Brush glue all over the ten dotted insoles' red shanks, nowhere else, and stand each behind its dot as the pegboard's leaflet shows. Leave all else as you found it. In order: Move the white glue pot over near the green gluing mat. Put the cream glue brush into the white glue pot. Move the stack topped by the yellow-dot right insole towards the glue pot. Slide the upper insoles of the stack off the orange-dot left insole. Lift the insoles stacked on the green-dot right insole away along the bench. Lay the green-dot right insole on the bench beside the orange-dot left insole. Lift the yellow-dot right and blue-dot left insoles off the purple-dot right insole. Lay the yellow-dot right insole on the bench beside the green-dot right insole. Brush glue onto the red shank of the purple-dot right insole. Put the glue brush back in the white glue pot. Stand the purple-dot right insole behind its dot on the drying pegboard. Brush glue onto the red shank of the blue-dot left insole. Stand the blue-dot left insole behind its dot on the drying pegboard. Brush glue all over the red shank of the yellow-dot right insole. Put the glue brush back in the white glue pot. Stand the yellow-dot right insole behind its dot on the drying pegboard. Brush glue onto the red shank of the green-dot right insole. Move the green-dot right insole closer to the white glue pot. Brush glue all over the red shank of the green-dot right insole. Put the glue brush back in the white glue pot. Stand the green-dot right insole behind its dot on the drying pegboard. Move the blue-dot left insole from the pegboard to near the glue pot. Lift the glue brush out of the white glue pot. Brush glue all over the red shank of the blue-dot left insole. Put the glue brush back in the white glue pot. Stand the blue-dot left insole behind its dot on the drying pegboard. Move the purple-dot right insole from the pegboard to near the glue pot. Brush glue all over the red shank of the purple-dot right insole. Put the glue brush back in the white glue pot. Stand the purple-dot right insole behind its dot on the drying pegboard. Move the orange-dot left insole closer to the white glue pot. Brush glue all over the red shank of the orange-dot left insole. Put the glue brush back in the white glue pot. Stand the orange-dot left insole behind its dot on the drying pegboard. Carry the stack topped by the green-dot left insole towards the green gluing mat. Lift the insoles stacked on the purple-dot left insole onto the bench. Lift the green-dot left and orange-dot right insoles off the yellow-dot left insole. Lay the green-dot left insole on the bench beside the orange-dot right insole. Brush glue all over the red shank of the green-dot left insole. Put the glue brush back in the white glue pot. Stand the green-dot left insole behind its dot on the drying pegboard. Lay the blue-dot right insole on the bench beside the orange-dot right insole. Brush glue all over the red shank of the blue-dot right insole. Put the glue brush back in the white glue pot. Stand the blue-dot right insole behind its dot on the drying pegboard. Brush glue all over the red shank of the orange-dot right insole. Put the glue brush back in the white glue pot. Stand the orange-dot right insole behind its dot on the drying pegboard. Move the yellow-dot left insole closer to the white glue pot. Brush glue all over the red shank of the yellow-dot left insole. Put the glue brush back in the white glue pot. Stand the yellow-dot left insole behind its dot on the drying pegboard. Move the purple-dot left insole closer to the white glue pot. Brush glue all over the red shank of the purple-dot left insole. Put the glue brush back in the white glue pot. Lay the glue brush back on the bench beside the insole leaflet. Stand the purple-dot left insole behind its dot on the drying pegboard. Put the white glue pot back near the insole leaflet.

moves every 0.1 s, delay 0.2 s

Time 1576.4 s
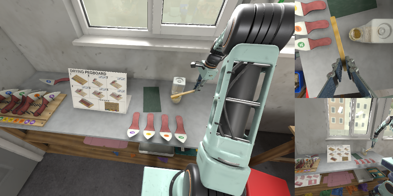C549 R581639388493600502495497600013e558528313 E506549

R492485517499499496500
R497493508
hold
R501501500500500500500
